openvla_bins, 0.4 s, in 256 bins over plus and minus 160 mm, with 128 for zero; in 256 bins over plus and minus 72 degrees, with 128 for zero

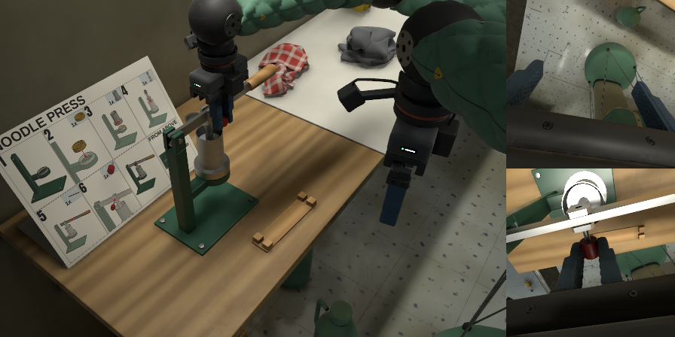R -60 -96 907, 1 74 68, 61 -54 58, 19. L 198 23 629, 1 73 68, 42 -62 66, 110. Base. Camera 821, 0 -73 -68

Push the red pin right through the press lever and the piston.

122 124 131 128 128 128 21 128 128 128 128 128 128 255 128 128 128
